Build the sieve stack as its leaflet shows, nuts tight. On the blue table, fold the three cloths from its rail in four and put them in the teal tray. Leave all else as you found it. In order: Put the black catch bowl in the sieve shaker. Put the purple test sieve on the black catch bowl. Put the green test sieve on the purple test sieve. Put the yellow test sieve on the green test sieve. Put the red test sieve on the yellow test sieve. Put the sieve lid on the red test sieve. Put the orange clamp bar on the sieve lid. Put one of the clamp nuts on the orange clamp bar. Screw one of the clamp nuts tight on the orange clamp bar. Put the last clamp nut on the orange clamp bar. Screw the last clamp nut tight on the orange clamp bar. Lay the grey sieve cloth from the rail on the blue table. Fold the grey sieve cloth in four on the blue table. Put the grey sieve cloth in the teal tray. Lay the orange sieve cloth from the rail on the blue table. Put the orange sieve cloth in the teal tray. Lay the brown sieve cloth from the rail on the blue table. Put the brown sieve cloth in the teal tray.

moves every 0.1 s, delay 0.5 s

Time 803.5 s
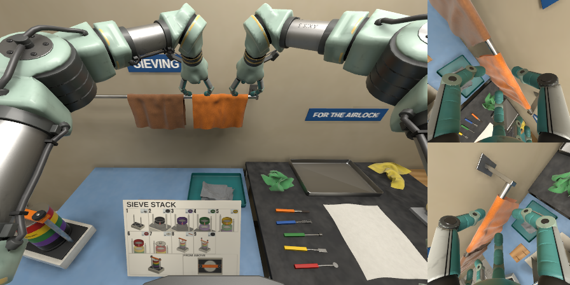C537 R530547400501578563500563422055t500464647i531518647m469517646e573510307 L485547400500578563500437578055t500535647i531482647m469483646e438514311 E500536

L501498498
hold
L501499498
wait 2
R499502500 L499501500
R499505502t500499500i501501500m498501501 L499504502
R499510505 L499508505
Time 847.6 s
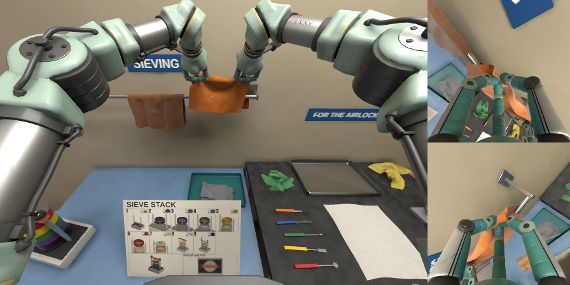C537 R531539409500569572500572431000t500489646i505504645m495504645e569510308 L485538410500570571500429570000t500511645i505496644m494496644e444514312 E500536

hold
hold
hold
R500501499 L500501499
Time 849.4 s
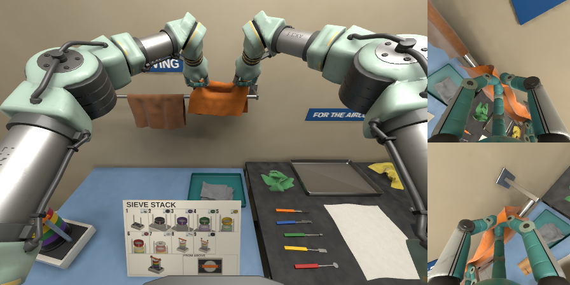C537 R531546414501570571500571430000t500489646i505504645m495504645e567516311 L485547413501570571500429570000t500511645i505496644m494496644e444519314 E500536

Rt500502499i500499499m500499499
R500498497t500498500i506502501m495502501
R500497497t500496501i508504502m492503502
R500496497t500494501i509505502m491504502
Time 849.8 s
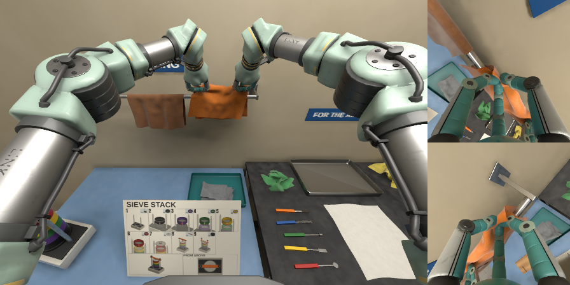C537 R531551414501574568500568426000t500489646i505504645m495504645e566518312 L485551413501574568500432574000t500511645i505496644m494496644e446521315 E500536

Ri506503501m494503501
R499497498t500496500i504502500m496502500
R499497498t500497500m498502500
R500497498t500496500i503502500m497502500
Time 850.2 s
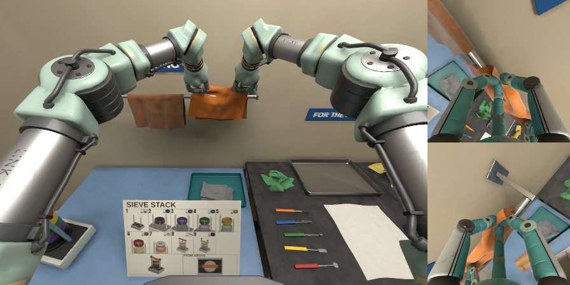C537 R531551414500575567500567425007t500487646i510506646m490506646e565518313 L485552413501574567500433574000t500511645i505496644m494496644e446521315 E500536

R500497498i503502500m497502500
Rt500495500i505503500m496503500
hold
R500498497
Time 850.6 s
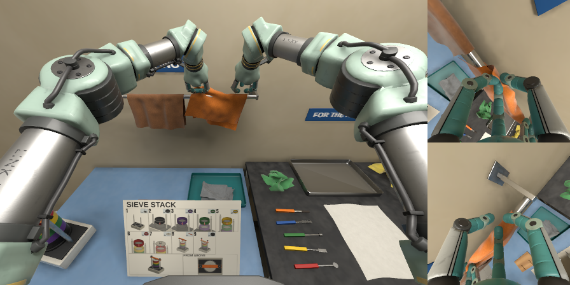C537 R531550414500574567500567426021t500481647i516509647m484509647e564518313 L485552413501574567500433574000t500511645i505496644m494496644e446522315 E500536

Rt500497500i503502500m497501500
Rm497501500
R500499495499500500500t500497500i503502500m497501500
R500500493t500497500m497502500
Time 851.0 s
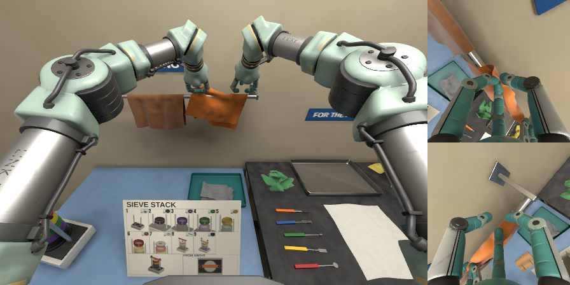C537 R531550414500574567500567426031t500476647i520512646m480512647e564518313 L485552413501574567500433574000t500511645i505496644m494496644e446522315 E500536

R500501491498500500500t500497500i503501500m497502500
R500502489498500500500t500496500i503502500m496502500
R499502488
R499502486498500500500t500496500i504502500m496502500
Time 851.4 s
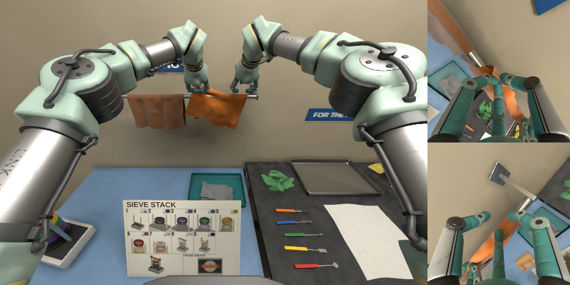C537 R531549414500575567500567425037t500473647i523513647m477513647e564517313 L485552413501574567500433574000t500511645i505496644m494496644e446522315 E500536

R499502485
R499503484498500500500t500496500i504502500m496502500
R499504484
R499503488
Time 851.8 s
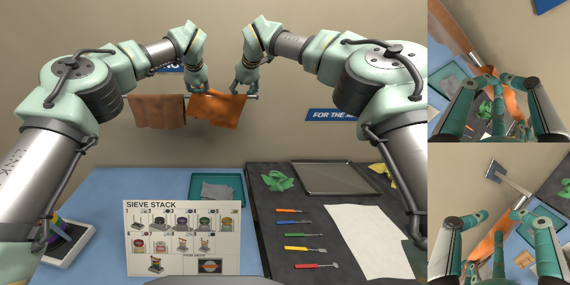C537 R531550411500576565500565424046t500469647i526515647m473515647e566516312 L485552413501574567500433574000t500511645i505496644m494496644e446522315 E500536

R500501493499500500500
hold
hold
hold
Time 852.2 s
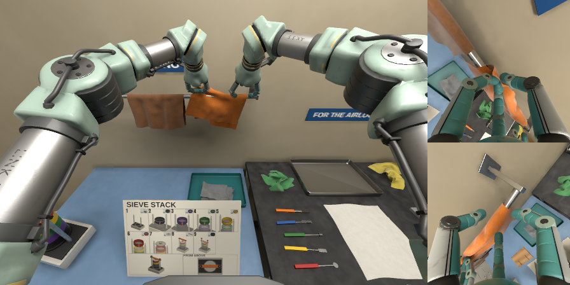C537 R530552407500577563500563423054t500465647i530517647m470517647e570515310 L485552413501574567500433574000t500511645i505496644m494496644e446522315 E500536

hold
hold
hold
hold
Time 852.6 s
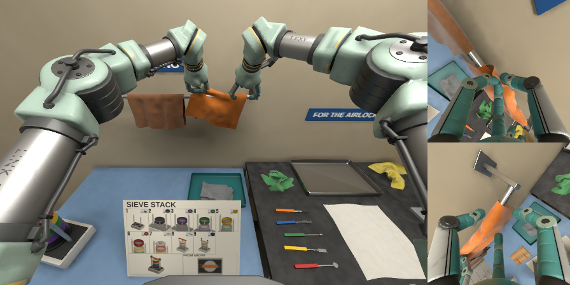C537 R531552405500578563500563422056t500464647i531518647m469518647e571515310 L485552413501574567500433574000t500511645i505496644m494496644e446522315 E500536

hold
hold
hold
hold
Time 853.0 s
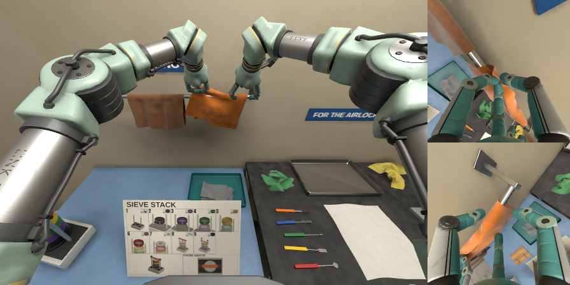C537 R530552405500578563500563422056t500464647i531518647m469518647e571515310 L485552413501574567500433574000t500511645i505496644m494496644e446522315 E500536

hold
hold
L500499496
R499500499t500498500i501501500m499501500 L500499494499500500500
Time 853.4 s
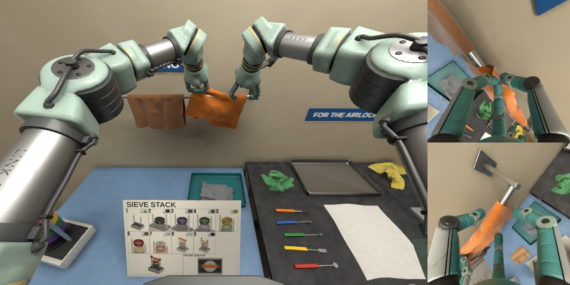C537 R530552405500578563500563422056t500464647i531518647m469518647e571515310 L485552413501574567500433574000t500511645i505496644m494496644e446522315 E500536

R499502500 L499500491
R499505500t500497500i503502500m498502500 L499500489498500500500
R499506501i502501500 L499500488498500500500
R498507502t500498500i503502500m497502500 L500500488497500500500
R499508503i502501500 L499500489497500500500
R499508503501500500500 L499499492497500500500
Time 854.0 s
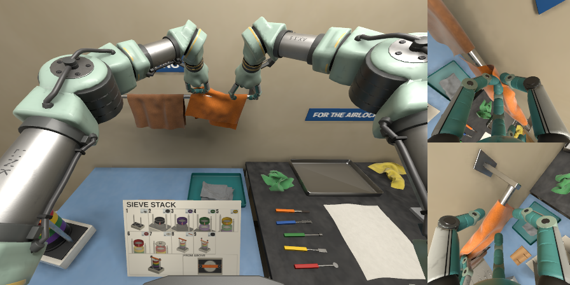C537 R530553406500578563500563422058t500463647i532518647m468518647e570515310 L485552412500575566500434575000t500511645i505496644m494496644e446521315 E500536

R500508503 L499499494
R500508504t500499500
R500509505
R500509505
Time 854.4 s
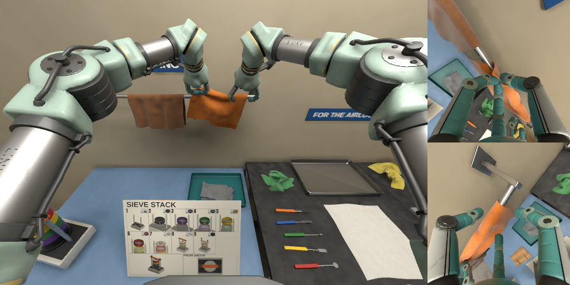C537 R530556407500578563500563422064t500460647i535520647m466520647e570517311 L485552409500577564500436577000t500511645i505496644m494496644e444520314 E500536

R499509504
R499508502
R499509499
R500509496
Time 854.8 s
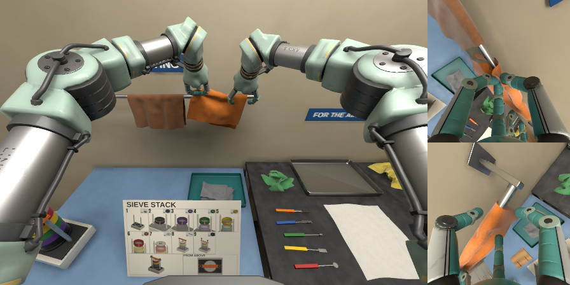C537 R530559409500578563499563422065t500460647i535520647m465521647e569519313 L485553408500578563500437578000t500511645i505496644m494496644e444520314 E500536

R500508493
R500505492
R500502492
R500500493
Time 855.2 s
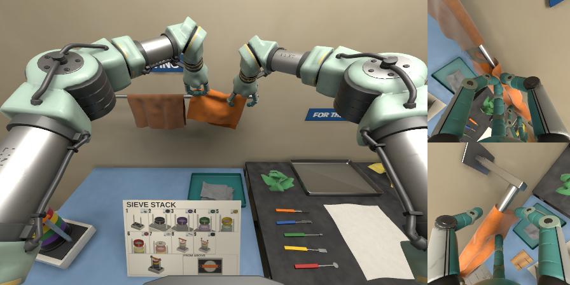C537 R530562411500578563500563422065t500459647i535520647m465521647e568521314 L485553408500578563500437578000t500511645i505496644m494496644e444520314 E500536

R500499494
R499498494
Rt500501499
R500496495t500502499
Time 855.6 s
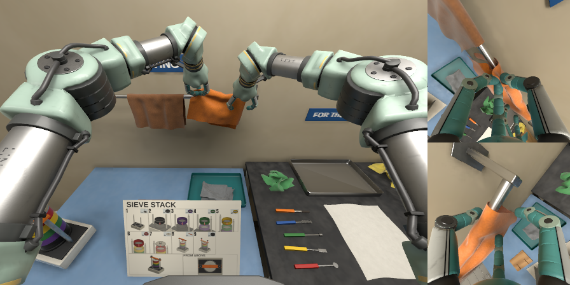C537 R530565409500577563500563423065t500459647i535520647m465521647e571522313 L485552408500578563500437578000t500511645i505496644m494496644e444519314 E500536

R500496496t500503499
R500495497t500504499
R499496497t500505499
R499496497
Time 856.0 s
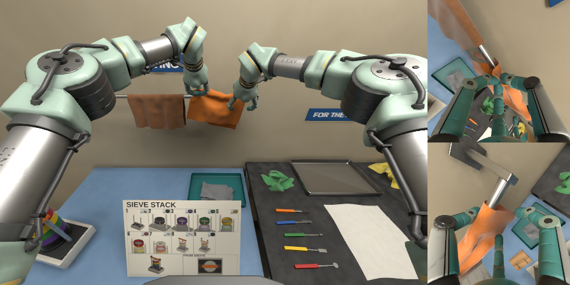C537 R530565408500577563500563423067t500456647i535520647m465521647e572521313 L485553408500578563500437578000t500511645i505496644m494496644e444519314 E500536

R499496496
R500496496t500505500
R500495496
R500496496t500505499
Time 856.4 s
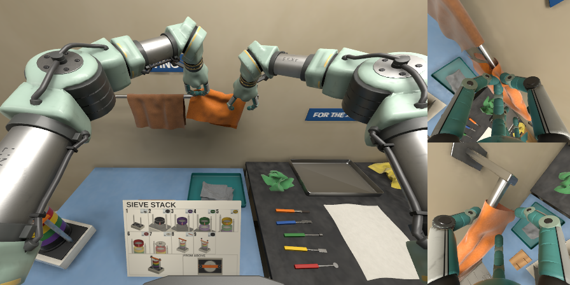C537 R530564408500578563500563422066t500457647i535520647m465521647e572520313 L485552408500578563500437578000t500511645i505496644m494496644e444519314 E500536

R500496496
R500496495
Rt500505499
hold
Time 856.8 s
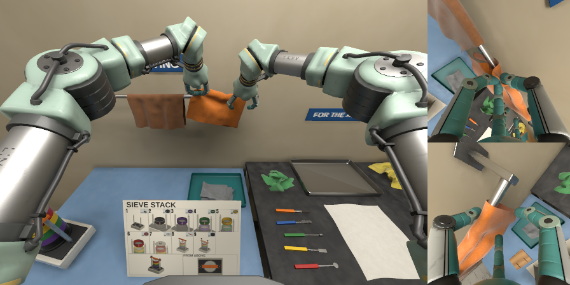C537 R530563407500578563500563422066t500458647i535520647m465521647e572520312 L485553408500578563500437578000t500511645i505496644m494496644e444519314 E500536

hold
hold
hold
hold
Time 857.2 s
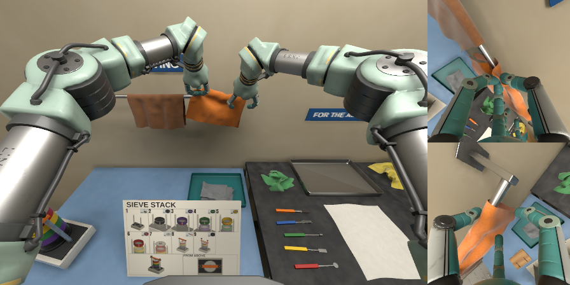C537 R530562407500577563500563423066t500458646i535520647m465521647e572519312 L485553408500578563500437578000t500511645i505496644m494496644e444519314 E500536

hold
hold
hold
hold
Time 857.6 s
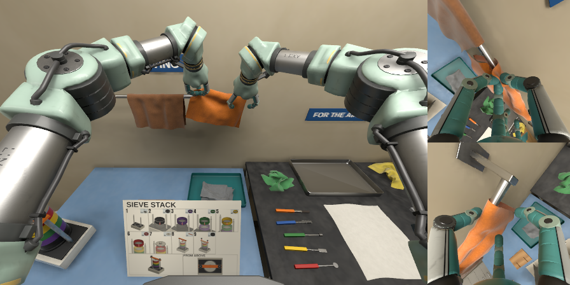C537 R530562407500577563500563423066t500458646i535520647m465521647e572519312 L485552408500578563500437578000t500511645i505496644m494496644e444519314 E500536

hold
Rt500505500
hold
hold
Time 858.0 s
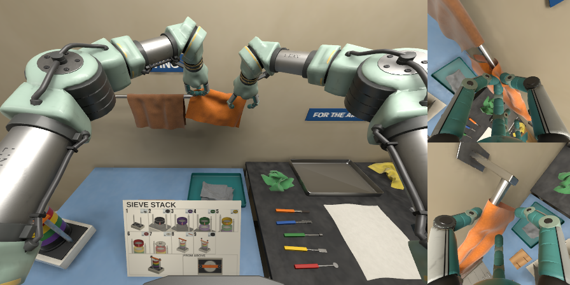C537 R530562407500577563500563423065t500459646i535520647m465521647e572519312 L485553408500578563500437578000t500511645i505496644m494496644e444519314 E500536

Rt500505499
hold
hold
hold
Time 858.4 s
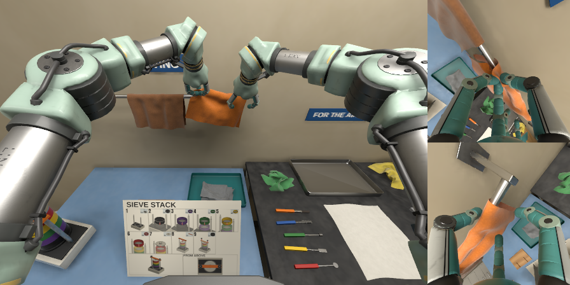C537 R530562407500577563500563423065t500459647i535520647m465521647e572519312 L485553408500578563500437578000t500511645i505496644m494496644e444519314 E500536

Rt500505499
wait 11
Rt500505498
hold
hold
hold
hold
hold
R500501498t500505500
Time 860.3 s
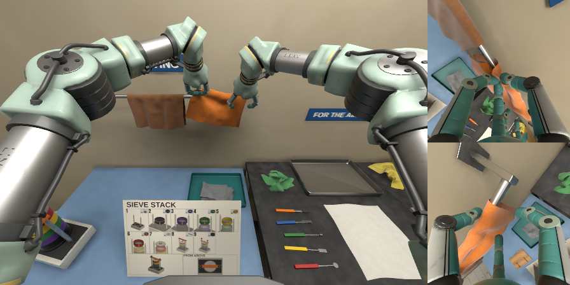C537 R530562407500577563500563423065t500459646i535520647m465521647e572519312 L485553408500578563500437578000t500511645i505496644m494496644e444519314 E500536

R500503500t500503500i499499500m501499500
R500502501t500504500i494497499m506496499
Rt500505499i493496498m508495498
R499498500t500507499i492495498m509495498
R499497500i495497499m505497499
R499497500t500502500i501501501m498501501
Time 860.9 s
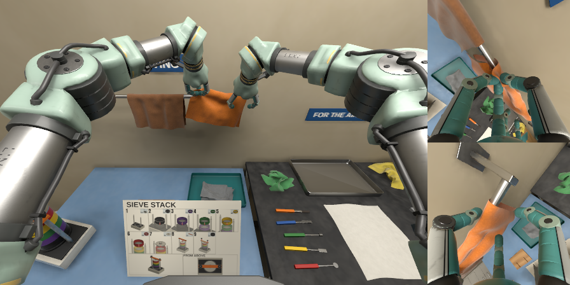C537 R530562407500577563500563423065t500459646i535520647m465521647e572519312 L485553408500578563500437578000t500511645i505496644m494496644e444519314 E500536

R500496500t500502500i500500501m500500501
R500496500t500505499i495497499m505497499
R500496500t500504501i497499501m502499501
R500497500t500503501
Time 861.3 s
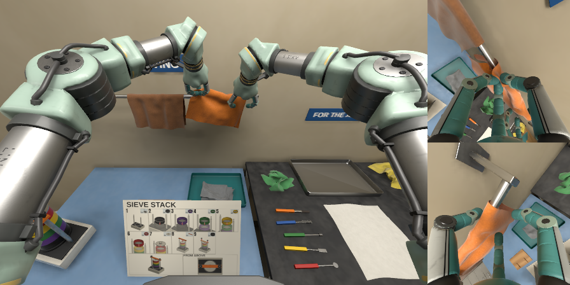C537 R530563408500577563499563423052t500461646i527516645m473516645e571520313 L485553408500578563500437578000t500511645i505496644m494496644e444520314 E500536

R500497501t500504500i499499501m501499501
R500496501t500505500
Rt500505500i496497500m504498500
R500496500t500505500i497498500
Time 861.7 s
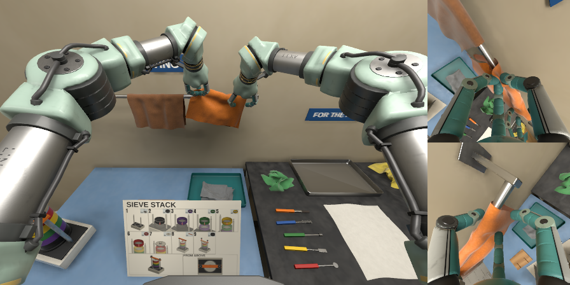C537 R530562409500578563500563422046t500465646i525514645m475514645e570520313 L485552408500578563500437578000t500511645i505496644m494496644e444519314 E500536

R500496500t500505500m502499500
Rt500504499i497498499m504497499
Rt500507498i492496497m509495497
Rt500507498i491495497m509495497
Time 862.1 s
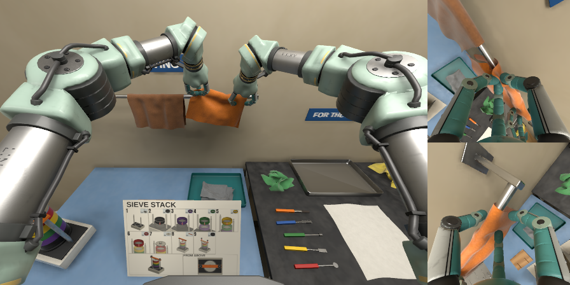C537 R530561410500578563500563422041t500470647i524514646m476514647e569520313 L485553408500578563500437578000t500511645i505496644m494496644e444520314 E500536

Rt500507498m507496497
Rt500507498
Rt500507498i497498499m503498499
hold
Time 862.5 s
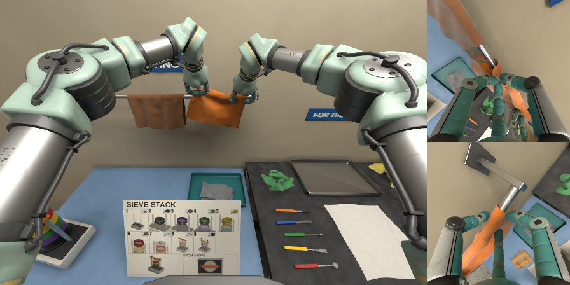C537 R530560411500578563500563422032t500474647i520511646m480511646e568520313 L485553408500578563500437578000t500511645i505496644m494496644e444520314 E500536

hold
Rt500508497m502498499
hold
hold
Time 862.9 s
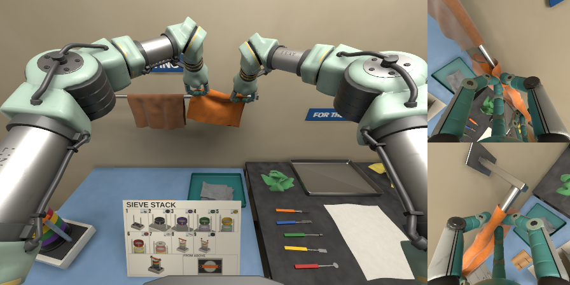C537 R530560411500577563500563423020t500476646i513508644m488507643e568520313 L485553408500578563500437578000t500511645i505496644m494496644e444519314 E500536

hold
hold
hold
hold
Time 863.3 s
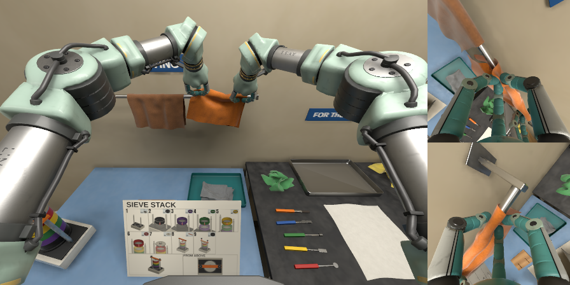C537 R530560411500577563500563423018t500476647i512507643m489507643e568520313 L485552408500578563500437578000t500511645i505496644m494496644e444519314 E500536

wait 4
Rt500509497i496497499m504498499
R499498496t500512496i493496497m507496497
R499497495t500513495i493495496m507495496
Ri493495496
R499496495t500514495m505495497
R499495495
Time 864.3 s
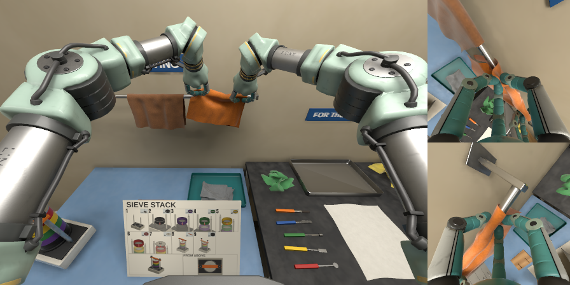C537 R530560411500577563500563423018t500476647i512507644m489507643e568520313 L485553408500578563500437578000t500511645i505496644m494496644e444519314 E500536

R499494494
Ri496495498m504495498
R499494495t500514494
R500496495
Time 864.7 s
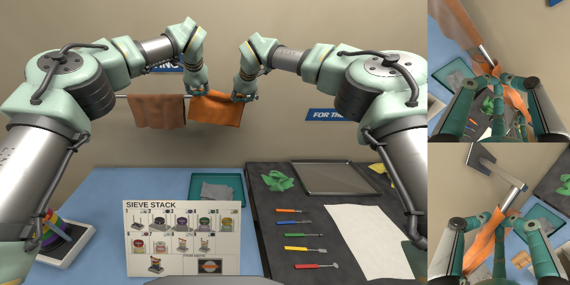C537 R530560410500578563500563422013t500476647i507507642m493506642e568520313 L485553408500578563500437578000t500511645i505496644m494496644e443519314 E500536

R500496496t500515494m504495497
R500498497t500513495i496495497
R500499499
R499500500t500504499i496498499m504498499
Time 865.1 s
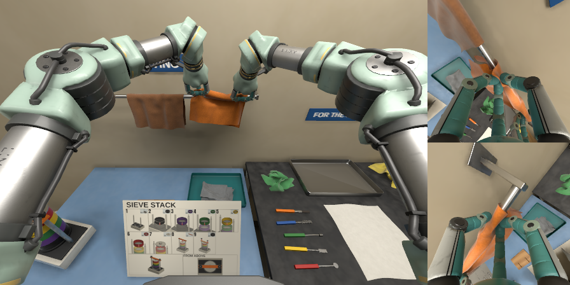C537 R530559410500577563500563423011t500477647i506506642m494506642e568519313 L485552408500578563500437578000t500511645i505496644m494496644e443519314 E500536

R499499499t500505498i496498498m504497498
R499499499i495497498m505496498
R500498499t500506498
R500497500
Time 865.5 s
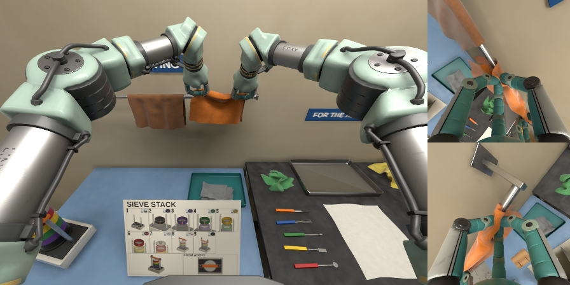C537 R530557410500577564500564423001t500487643i506503642m495504642e568519313 L485552408500578563500437578000t500511645i505496644m494496644e444520315 E500536

R500497500i494496497m506496497
R499497500t500506497
R499497500t500506497
Ri493496496m507495496
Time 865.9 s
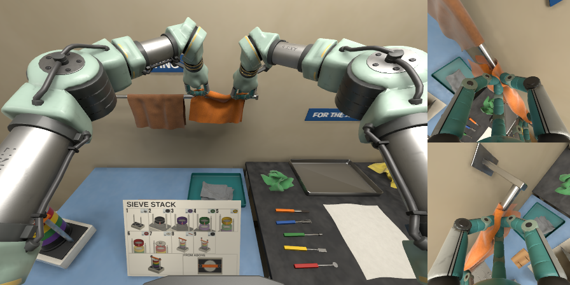C537 R529557410500578563500563422001t500487644i506504642m495504642e567518313 L485553408500578563500437578000t500511645i505496644m494496644e444520315 E500536

R500497499i493496496
hold
hold
Rt500507497
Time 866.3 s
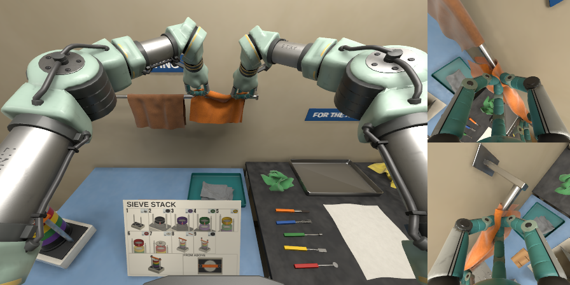C537 R529556410500578563500563422001t500488644i506504643m495504643e567518313 L485552408500578563500437578000t500511645i505496644m494496644e444520315 E500536

hold
R500498498
hold
R500498497i492496496
